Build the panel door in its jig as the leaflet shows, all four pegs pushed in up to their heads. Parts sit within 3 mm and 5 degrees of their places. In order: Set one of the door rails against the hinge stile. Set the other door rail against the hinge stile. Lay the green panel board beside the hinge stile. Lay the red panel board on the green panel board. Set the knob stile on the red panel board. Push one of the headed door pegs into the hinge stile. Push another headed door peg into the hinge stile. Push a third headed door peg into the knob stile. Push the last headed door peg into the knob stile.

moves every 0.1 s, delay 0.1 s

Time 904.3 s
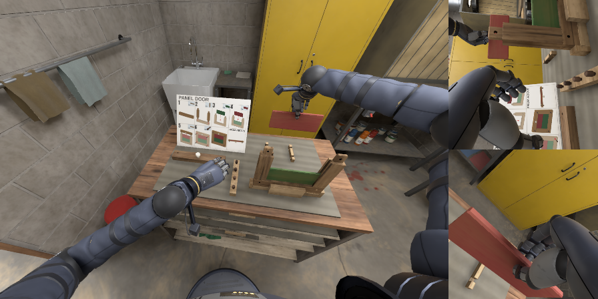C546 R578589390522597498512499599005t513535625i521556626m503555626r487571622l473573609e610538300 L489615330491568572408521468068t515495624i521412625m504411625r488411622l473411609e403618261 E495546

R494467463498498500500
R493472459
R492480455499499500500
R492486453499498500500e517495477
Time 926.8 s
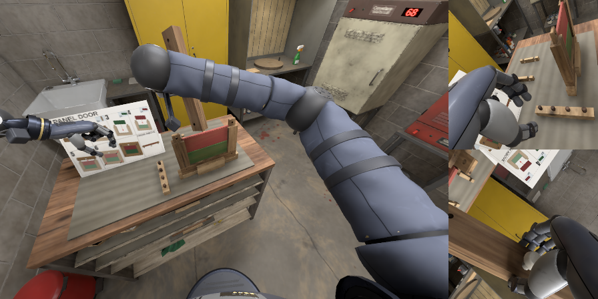C546 R468552367544535582412534533044t513517624i521576625m504576625r488577621l472585610e544543321 L398591339523597504446516417030t515476625i524430625m506431625r490460566l479461560e365575244 E495546

L499500499 B494501462
R498499499 B495500471
B497500480
L498500499 B498500490
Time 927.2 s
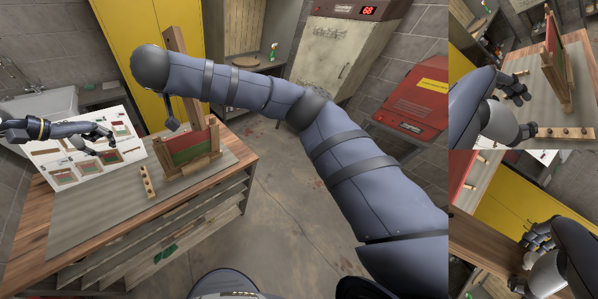C546 R468552367544535582412534533044t514517624i521576625m504576625r488577621l472585610e543543321 L398591338523597504446516417030t515476625i524430625m506431625r490460566l479461560e365574243 E495546

R498499499 L498500499
hold
hold
hold
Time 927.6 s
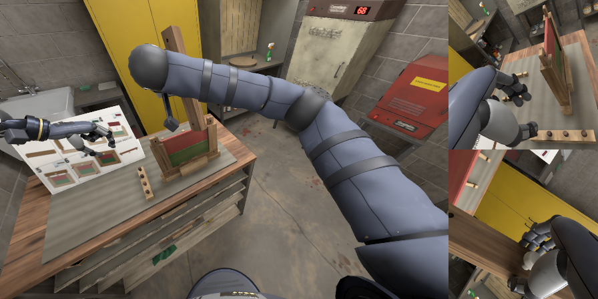C546 R468552367544535582412534533044t514517624i521576625m504576625r488577621l472585610e544543321 L398591338523597504447517417030t515476625i524430625m506431625r490460566l479461560e366574243 E495546

hold
R500502500501495494500
R499505500502490489500t504542485
R498506500502488487500
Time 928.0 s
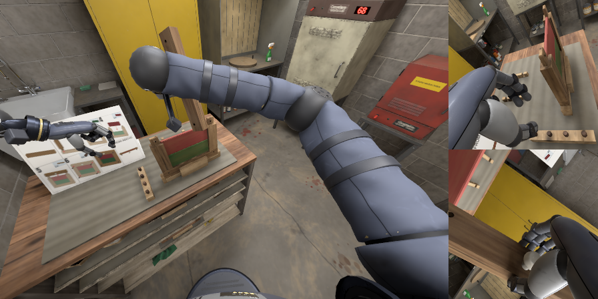C546 R467553368541531586413541527044t514517624i521576625m504576625r488577621l472585610e544543321 L398591338523597504447517417030t515476625i524430625m506431625r490460566l479461560e365574243 E495546

R499506501502488487500
R500506501502488487500
R500506501501488487500
R499506501501488486500
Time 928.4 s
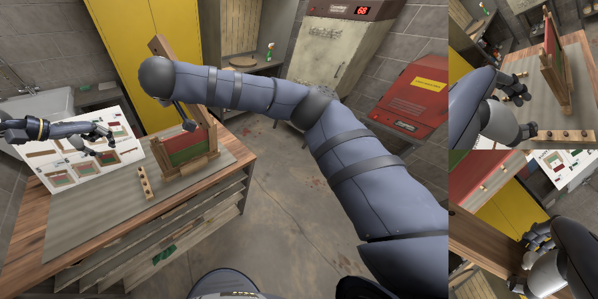C546 R466556368531522592418556514044t516517624i521576625m504576625r488576621l472585610e547542321 L398591338523597504447517417030t515476625i524430625m506431625r490460566l479461560e365574243 E495546

R499507501502488486500
R499508501502488487500
R499509501501488487500
R499509501502488487500
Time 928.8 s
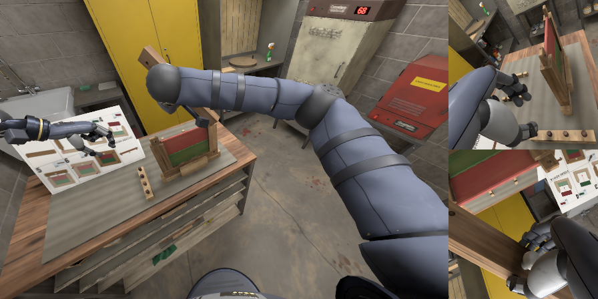C546 R465559369517514597430571502044t516517624i521576625m504576625r488576621l472585610e549542321 L398591338523597504447517417030t515476625i524430625m506431625r490460566l479461560e365574243 E495546

R500509501502488487500
R500510502502488487500
R500511502502488487500
R499511501501488487500
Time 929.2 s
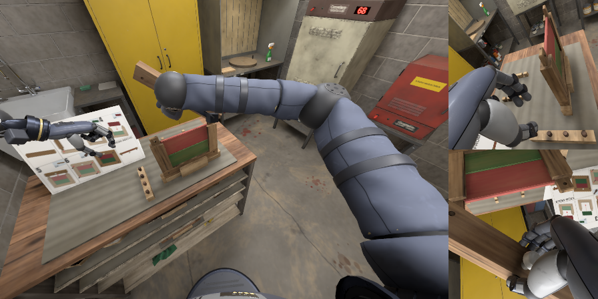C546 R464564370499509600449585492044t516517624i521576625m504576625r488576621l472585610e552541321 L398591338523597504447517417030t515476625i524430625m506431625r490460566l479461560e365574243 E495546

R499511501501488487500
R500512502502488487500
R500513502502488487500t501542485r500494499
R500514502502488487500
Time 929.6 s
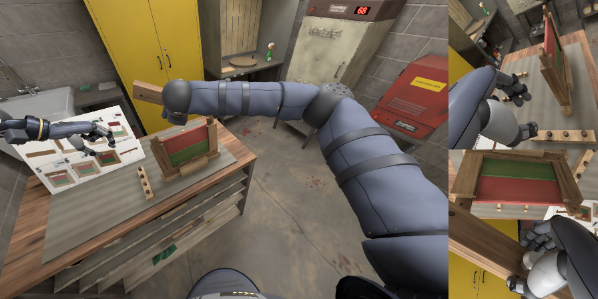C546 R463570371483508598469594487044t516517624i521576625m504576625r488576621l472585610e554541321 L398591338523597504447517417030t515476625i524430625m506431625r490460566l479461560e365574243 E495546

R499514502502488487500
R499514502501488487500
R499515502502488487500
R499516502502488487500
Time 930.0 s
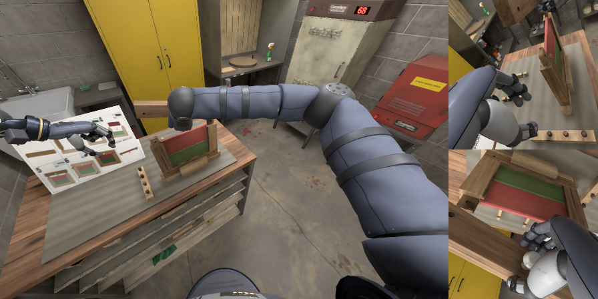C546 R462577372467510594491599486044t515517624i521576625m504576625r487576621l472585610e554542321 L398591338523597504447517417030t515476625i524430625m506431625r490460566l479461560e365574243 E495546

R500517502502489487500
R499518501501491489500e496500500
R500519501501493492500e497500500
R500512500501496496500e500501500
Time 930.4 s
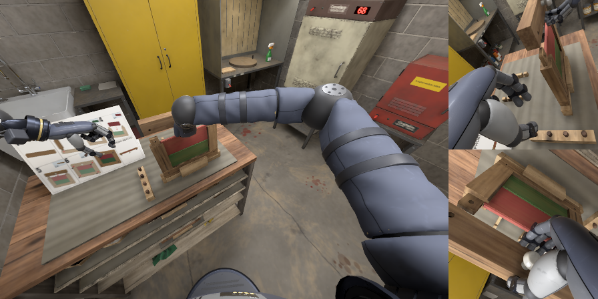C546 R461584373457515589508599488044t515517624i521576625m504576625r487577621l472585610e553542321 L398591338523597504447517417030t515476625i524430625m506431625r490460566l479461560e365574243 E495546

Re501501500
hold
R501498500500500500500
hold
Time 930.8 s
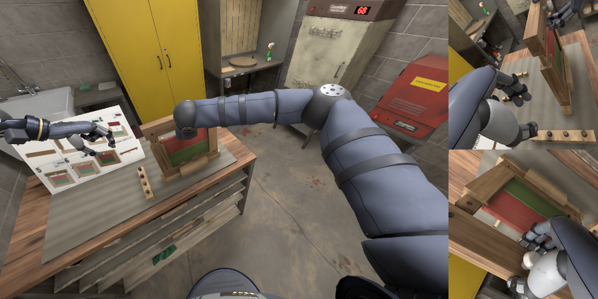C546 R461586373455515588511599489044t515517624i521576625m504576625r487577621l472585610e553542321 L398591338523597504447517417030t515476625i524430625m506431625r490460566l479461560e365574243 E495546

hold
R499501500499500501500
R499503501498500502500
R499504500
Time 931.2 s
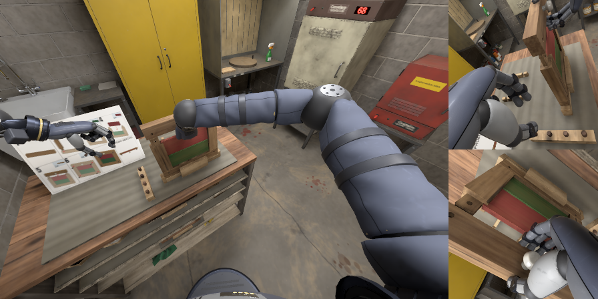C546 R460587373454516588509599487044t515517624i521576625m504576625r487577621l472585610e553543321 L398591338523597504447517417030t515476625i524430625m506431625r490460566l479461560e365574243 E495546

R500504500
R500503499
R500503499
R500503499
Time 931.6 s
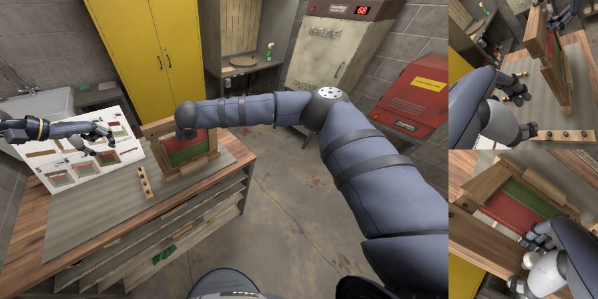C546 R460589373454516588509599487044t515517624i521576625m504576625r487577621l472585610e553544321 L398591338523597504447517417030t515476625i524430625m506431625r490460566l479461560e365574243 E495546

R501503500
R501503500
R501504500
R500504499
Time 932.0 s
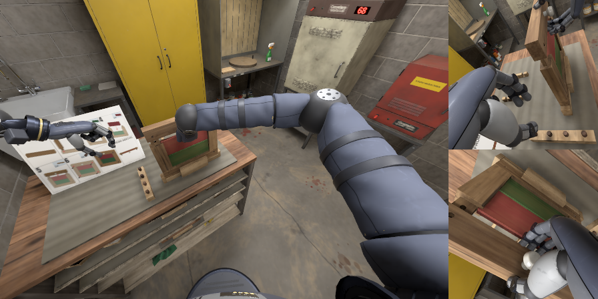C546 R460591373454516588509599487044t515517624i521576625m504576625r487577621l472585610e553545322 L398591338523597504447517417030t515476625i524430625m506431625r490460566l479461560e365574243 E495546

R500503499
hold
hold
hold
R501503500
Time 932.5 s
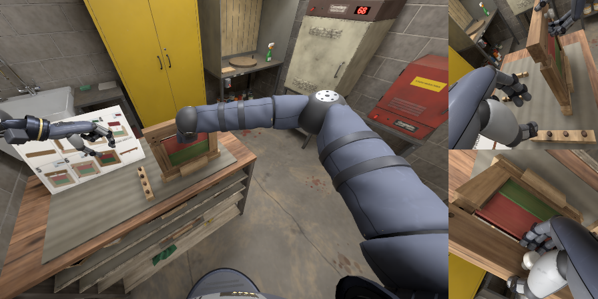C546 R460592373454516588509599487044t515517624i521576625m504576625r487577621l472585610e553546322 L398591338523597504447517417030t515476625i524430625m506431625r490460566l479461560e365574243 E495546

R501506500500499501500
R501507499
R501506499t503542485
R500506499
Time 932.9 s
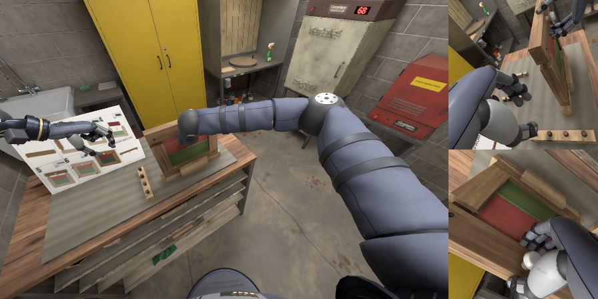C546 R460595373454516587509599487044t515517624i521576625m504576625r487577621l472585610e553547322 L398591338523597504447517417030t515476625i524430625m506431625r490460566l479461560e365574243 E495546

R500506499
R500505499
hold
R500503500
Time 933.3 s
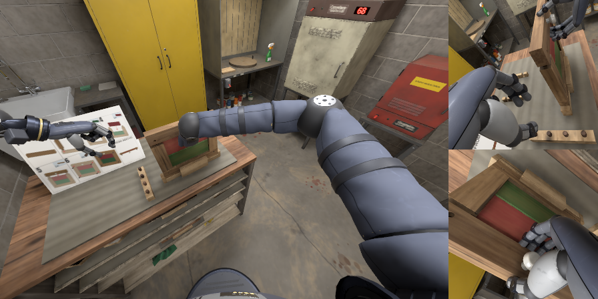C546 R460596374454515587508599487044t515516624i521575625m504575625r487576621l472585610e553548322 L398591338523597504447517417030t515476625i524430625m506431625r490460566l479461560e365574244 E495546

hold
R500503500t502533491i500483496m500491498r500495499
Rt500512498i500494499m500497499r500498500
Rt500499500i500501500m500501500r500501500l500501500
Rt500499500i500503500m500503500r500503500
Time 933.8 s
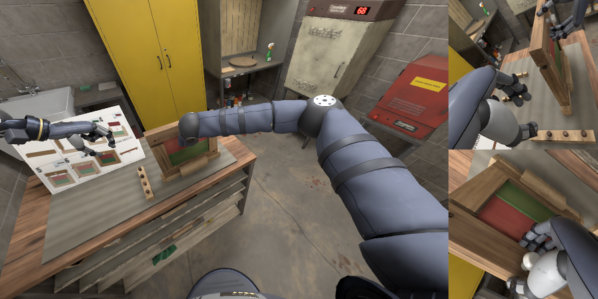C546 R460596373453515587508599487046t515514624i521575625m504575624r487576621l472585610e553548322 L398591338523597504447517417030t515476625i524430625m506431625r490460566l479461560e365574244 E495546

R500502500t500498499i500504500m500504500r500504500l501501500
Rt500498499i500504500m500506500r500505500l501502500
Rt500490499i500512500m500512500r500510500l500508498
Rt500491501i500514500m500514501r500513500l499509497
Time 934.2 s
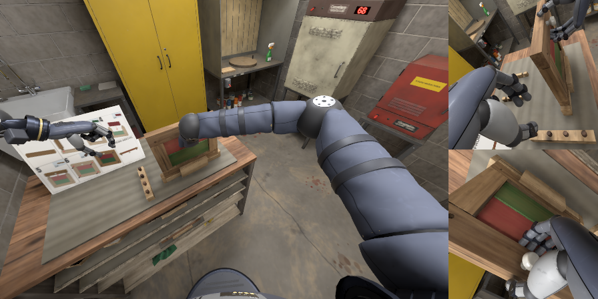C546 R460597373454516587509599487055t515512624i521581625m504582625r487582622l473588610e553549322 L398591338523597504447517417030t515476625i524430625m506431625r490460566l479461560e365574243 E495546

Rt500494501i500510500m500512501r500510500
Rt500499501i500499500m500508500r500501500l500502499
Rt500501500l500499500
Rm500496500l500498501
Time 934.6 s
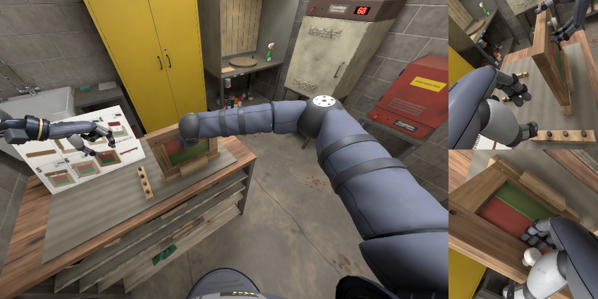C546 R460597373453516587508599487074t515504625i521591625m504596625r487591622l473593608e553549322 L398591338523597504447517417030t515476625i524430625m506431625r490460566l479461560e365574244 E495546

Rt500501500m500492500
Rm500492500r500499500
Rm500494500
hold
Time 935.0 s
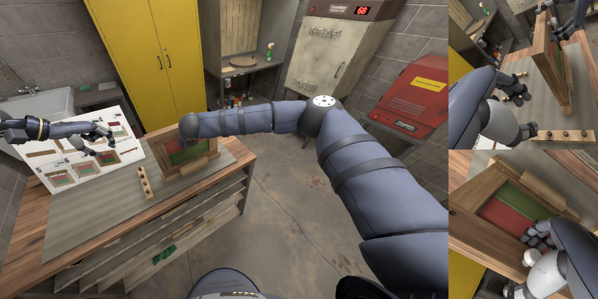C546 R460597373454516587509599487069t515505625i521589625m504590625r487589622l473591609e553549322 L398591338523597504447517417030t515476625i524430625m506431625r490460566l479461560e365574243 E495546

hold
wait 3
R500500501
hold
Rm500501500
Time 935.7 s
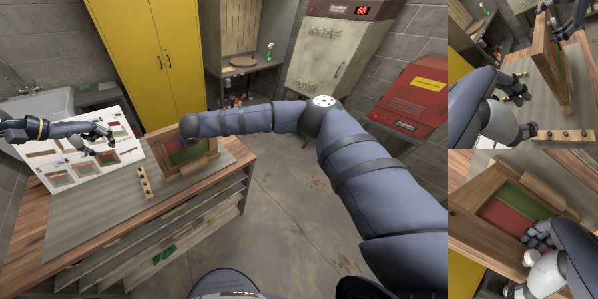C546 R460597374454516587508599487068t515505625i521589625m504587625r487589622l473591609e553549322 L398591338523597504447517417030t515476625i524430625m506431625r490460566l479461560e365574243 E495546

Rm500501500
hold
R501500499 L501503499500499500500t500502500i499498500m500497500
R502501497 L506518497498496500500
R504501494m500501500 L512535496496492500500i500499500m500498500
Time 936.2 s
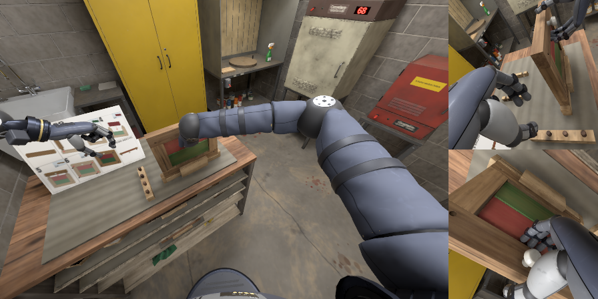C546 R461597373454516587508599487068t515505625i521589625m504588625r487589622l473591609e553549322 L399595338523597504449516416033t515477625i523429625m506429625r490460566l479461560e365574242 E495546

R506501492 L515543495496490501500
R508501490 L515543494496490501500
R514501486 L515542494496490500500
R519500482 L515543494496490500500
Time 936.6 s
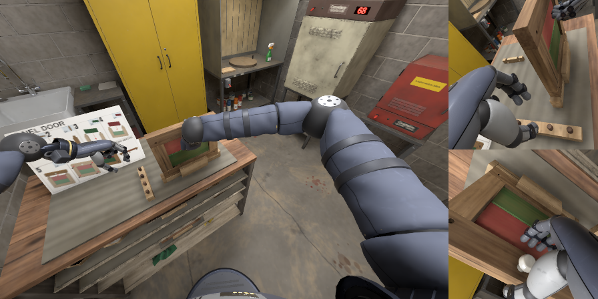C546 R465597368453516587508599487069t515505625i521589625m504588625r487589622l473591609e558548322 L405614335522597501462509408034t515478625i524429625m506428625r490460566l479461560e365577237 E495546

R523500480 L515543494495490501500
R526499482499501501500 L515542494495490501500
R534497491496504504500 L514541494496491500500
R542495501493506507500 L512540495497492500500
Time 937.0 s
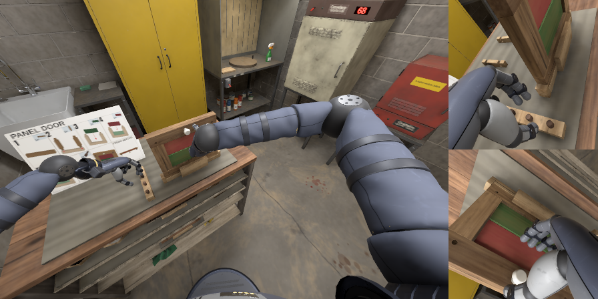C546 R477597362455517588506599484069t515505625i521589625m504588625r487589622l473591609e570548321 L411632333522597497476502403034t515478625i524429625m506428625r490460566l479461560e367583236 E495546

R547493510490508509500 L508535497498495501500
R549492515488509511500 L504529499499498501500
R549491518488509512500 L502517500
R548491518488509511500 L501506499
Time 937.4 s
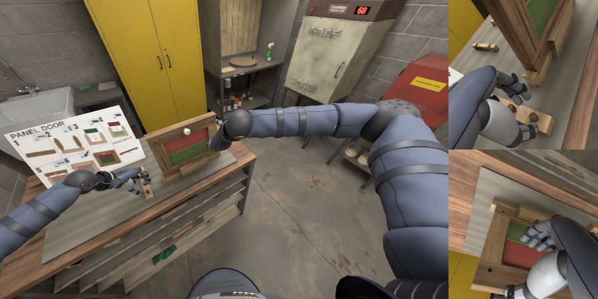C546 R495594366462524589490595470069t515505625i521589625m504588625r487589622l473591609e586548316 L413644332522597496481500402034t515478625i524429625m506428625r490460566l479461560e369588236 E495546

R548491518488509511500
R548491518488509511500e536498477
R549491518488509511500e531500478
R549490518489509511500e527503479
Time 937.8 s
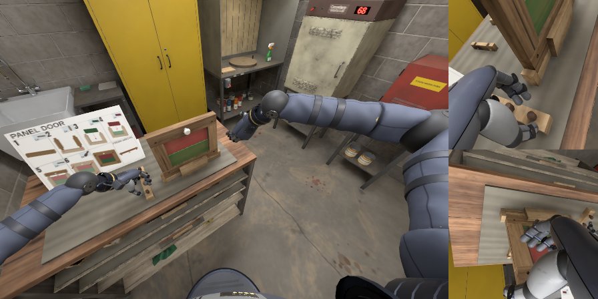C546 R519590375470536588467583455069t515505625i521589625m504588625r487589622l473591609e606548305 L414645332522598496480500402034t515478625i524429625m506428625r490460566l479461560e370588236 E495546

R549492518488509511500e521503482
R549492519488509511500e518502483
R549491519488509511500
R545491517489508511500
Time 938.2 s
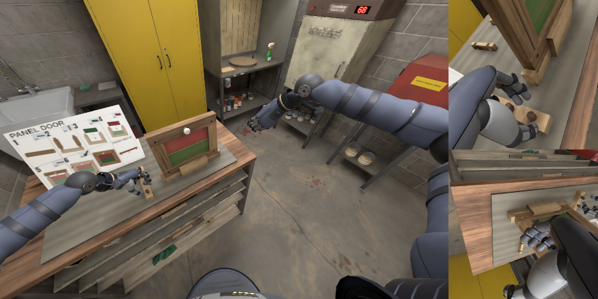C546 R539586382474546585450569448069t515505625i521589625m504588625r487589622l473591609e613548299 L414644332522598496481500402034t515478625i524429625m506428625r490460566l479461560e369588236 E495546

R528495510493505507500
L500500500
hold
hold
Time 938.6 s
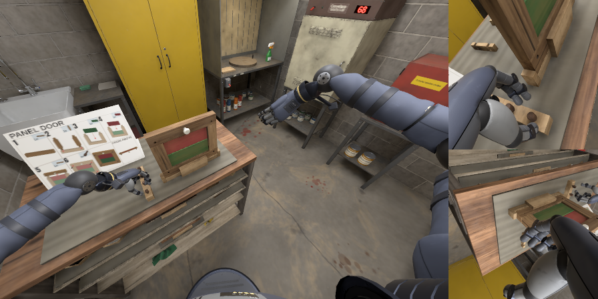C546 R548585386475551582441560445069t515505625i521589625m504588625r487589622l473591609e616550296 L413644332522598496480500402034t515478625i524429625m506428625r490460566l479461560e369588236 E495546

hold
L500504500t500494500i500504500m500504500
L501508500i500505500m500505500
L501510500i500505500
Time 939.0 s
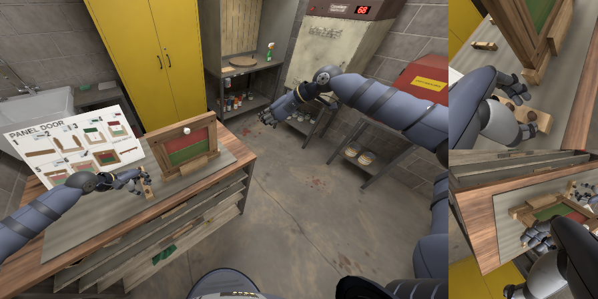C546 R548585386475551582441560446069t515505625i521589625m504588625r487589622l473591609e616550296 L413645332522598496480500402029t515475625i524431625m506431625r490460566l479461560e369588236 E495546

R500500500 L499510500t500496499i499502500l500500499
L499510500t501487496i499506498m500505498r500500498l500500498
L500509500t500496499i500502500m500502500r500500499l500500499
Lt501492498i500505499m500504499r500500498l500499498
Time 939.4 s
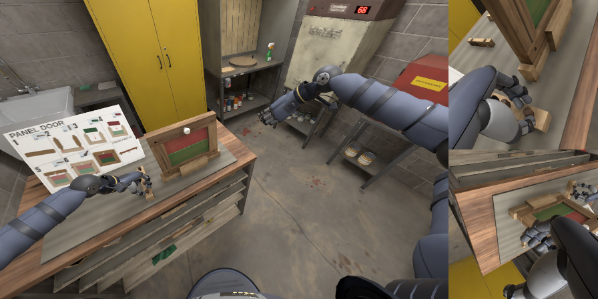C546 R548585386475551583441560446069t515505625i521589625m504588625r487589622l473591609e616550296 L414649332522597496480500402014t516465623i523437624m506436624r490460565l479461559e371590236 E495546

L500502499t499507502i500497501m500498501r500500501l500500501
Li500498501m500499501
L500500500
Lt500498500i500503500m500503500
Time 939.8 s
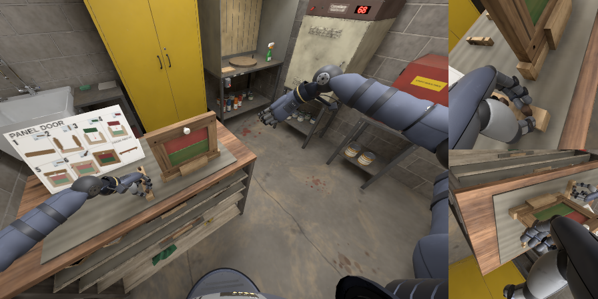C546 R548585386476551583441560446069t515505625i521589625m504588625r487589622l473591609e616550296 L413650332522598496480500402019t515470624i523435625m507435625r490460566l478461559e371591236 E495546

Lt500495500i500506500m500505500
Lm500505500
Lt500496500i500505500m500505500
Lt500497500i500506500m500505500
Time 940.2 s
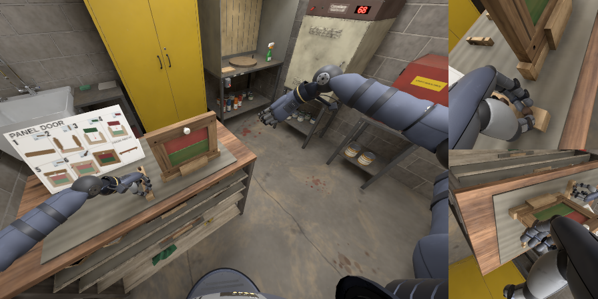C546 R548585386476551583441560446069t515505625i521589625m504588625r487589622l473591609e616550296 L413650332522598496480500402009t515466624i524441626m507441625r490460566l478461560e371591236 E495546

Lt500501500i500506500m500505500
Lt500499499i500502499m500501499
Lt501493498i499502498m500502498r500500499l501500499
Lt501487496i499502498m499503498r500500497l501500497
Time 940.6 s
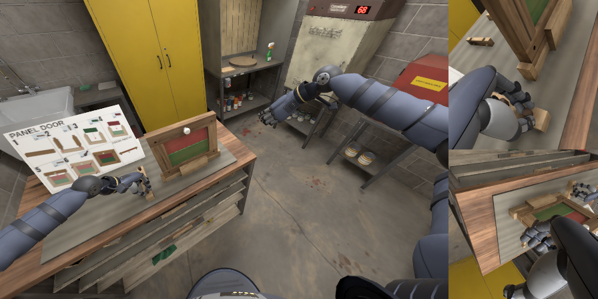C546 R548585386476551583441560446069t515505625i521589625m504588625r487589622l473591609e616550296 L413650332522598496480500402008t515467624i524445626m507443625r490460566l478461560e371591236 E495546

Lt501487496i499504498m499505498
L500498499t501489497r500500497l501500497
L500488500r500500497l501499497
L500477500t501491497r500500497
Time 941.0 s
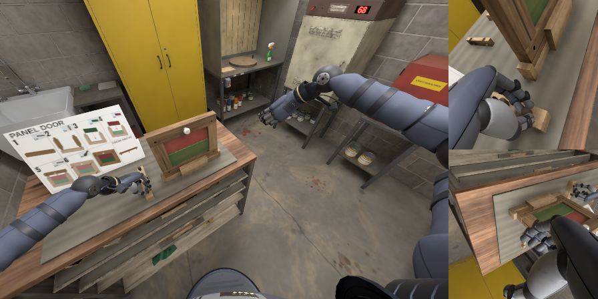C546 R548585386476551582441560446069t515505625i521589625m504588625r487589622l473591609e616550296 L413648332522598496480500402005t515463624i524444625m506442625r490460562l479461555e370590236 E495546

L502471498501500501500r500500497l500500498
L506471495502501503500r500500497l500500498
L516481492503505507500
L524493492506508512500
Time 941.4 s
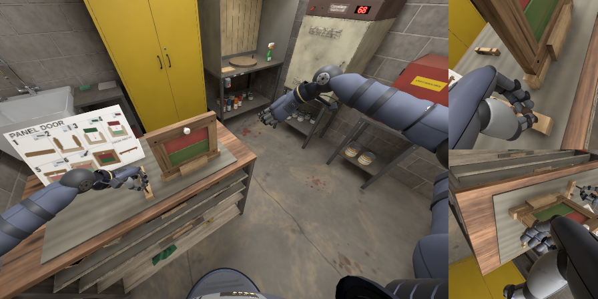C546 R548585386476551583441560446069t515505625i521589625m504588625r487589622l473591609e616550296 L415638331518598498479502402005t515463624i524444625m506442625r490460559l479460553e368586235 E495546

L530500497507508514500t500491497r500499498l500499499
L531503504507508515500
L532504510508509515500
L532504512508509515500m500506497r499499499l500499499
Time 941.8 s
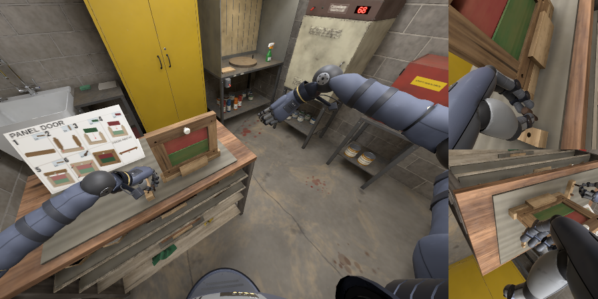C546 R548585386476551583441560446069t515505625i521589625m504588625r487589622l473591609e616550296 L427638331497600507466506406005t515463624i524444625m506442625r491459557l479459552e371592239 E495546

L532504512507508515500
L532504512508508514500
L532504513508509514500r500498499
L532504513508509515500
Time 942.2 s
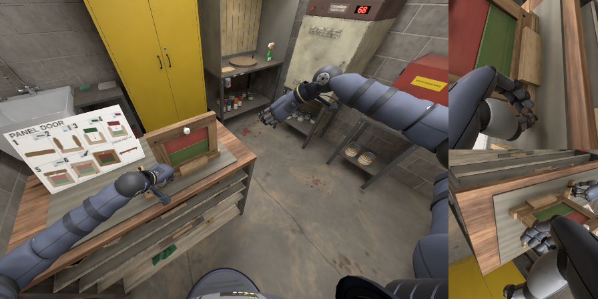C546 R548585386476551583441560446069t515505625i521589625m504588625r487589622l473591609e616550296 L440640337477595520453507412005t515463624i524444625m506442625r490459556l478459551e381603249 E495546

L532505513508509515500e527513521
L531505512507508514500
L531505512507508514500
L531506512508509515500
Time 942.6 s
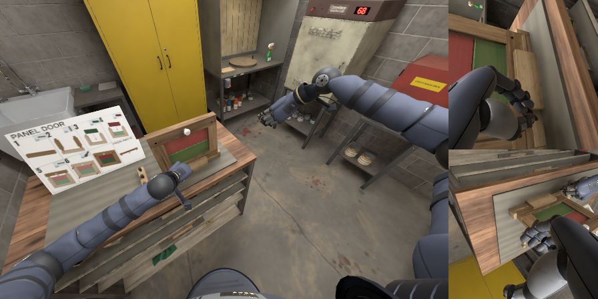C546 R548586386476551582441560446069t515505625i521589625m504588625r487589622l473591609e616550296 L453643343460585534441504420005t515463624i524444625m506442625r490457556l478458551e393611258 E495546

L531505513508509515500
L530506514508509514500
L529506515508509514500
L529506515508509514500
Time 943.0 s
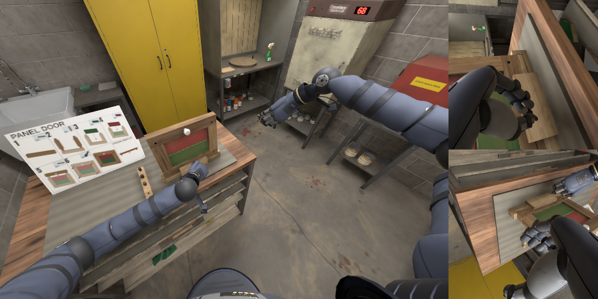C546 R548586386476551583441560446069t515505625i521589625m504588625r487589622l473591609e616550296 L468645351447567552429498430005t515463624i524444625m506442625r490457556l478458551e408616268 E495546

L528505516508509514500
L527506517507508515500
L526506518507508515500e523497519
L525506519508509514500
